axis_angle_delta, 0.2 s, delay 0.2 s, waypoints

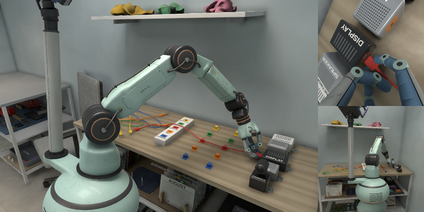R 465 -424 32, -6 -51 -86, -12 86 -50, 24, tips 0 28 103, 15 6 145, -15 1 144. Base. Camera -478 -604 622, 73 57 -37, 60 -80 -3

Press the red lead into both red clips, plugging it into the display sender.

position: -0.1 -0.7 -0.1; rotation: -0.11 -0.99 -0.01 3.5; gripper: 1.0; thumb: 0.0 -0.1 -0.1; index: -2.1 -0.9 -1.1; middle: 2.3 -0.6 -1.3
base: 0.0 0.0 0.0
